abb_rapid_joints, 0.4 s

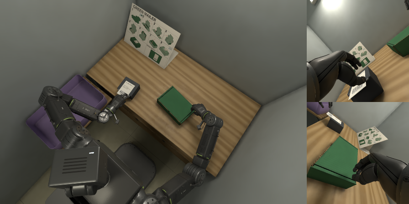R joints 51 21 -36 65 75 -70 -51, 626 -106 148, 6 14 -99, 37 92 15, 5, tips 13 31 104, 20 48 105, 5 48 105, -8 34 56, -18 33 50. L joints 25 79 -83 137 -48 -72 113, 398 281 144, 64 7 -76, -76 -6 -65, 29, tips 13 -18 105, 20 -61 106, 5 -60 105, -8 -34 55, -18 -33 50. Torso joints 762. Base. Camera 228 -99 1223, 24 20 -95, 66 -75 1
T_ROB_R: MoveAbsJ [50.7,21.4,-35.8,64.6,75.4,-70.3,-51.2], vmax, fine, tool0;
T_ROB_R: g_MoveTo 4.6;
T_ROB_R: Set_thumb [12.9,30.9,104.0];
T_ROB_R: Set_index [19.6,48.2,105.3];
T_ROB_R: Set_middle [5.4,47.9,104.8];
T_ROB_R: Set_ring [-8.5,33.8,55.6];
T_ROB_R: Set_little [-18.0,32.8,50.0];
T_ROB_L: MoveAbsJ [24.7,79.3,-82.7,137.4,-48.5,-72.3,113.0], vmax, fine, tool0;
T_ROB_L: g_MoveTo 29.5;
T_ROB_L: Set_thumb [12.7,-18.3,104.6];
T_ROB_L: Set_index [19.9,-60.7,105.6];
T_ROB_L: Set_middle [5.0,-60.1,105.2];
T_ROB_L: Set_ring [-8.2,-33.7,55.4];
T_ROB_L: Set_little [-18.2,-32.9,50.4];
Set_torso [761.8];
Set_base [0.0,0.0,0.0];

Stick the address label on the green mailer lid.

T_ROB_R: MoveAbsJ [50.7,21.4,-35.8,64.5,75.4,-70.3,-51.2], vmax, fine, tool0;
T_ROB_R: g_MoveTo 6.4;
T_ROB_R: Set_thumb [12.7,29.6,104.4];
T_ROB_R: Set_index [19.8,49.0,105.5];
T_ROB_R: Set_middle [5.5,48.5,105.0];
T_ROB_R: Set_ring [-8.7,33.9,55.8];
T_ROB_R: Set_little [-18.1,32.9,50.5];
T_ROB_L: MoveAbsJ [18.7,84.6,-85.0,131.9,-61.4,-76.3,127.9], vmax, fine, tool0;
T_ROB_L: g_MoveTo 29.3;
T_ROB_L: Set_thumb [12.2,-18.5,104.5];
T_ROB_L: Set_index [20.4,-60.3,104.9];
T_ROB_L: Set_middle [4.9,-60.3,105.3];
T_ROB_L: Set_little [-17.5,-33.0,50.2];
Set_base [0.0,-0.1,0.0];
